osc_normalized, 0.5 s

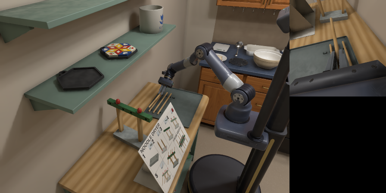R 615 -27 975, 12 80 -58, 99 -5 13, 10. Base. Camera 142 1182 1865, 37 -73 -58, -90 -44 -2

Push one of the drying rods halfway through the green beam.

[0.401, 0.419, 0.399, -0.015, -0.201, -0.064, 0.99, 0.000, 0.000, 0.000]
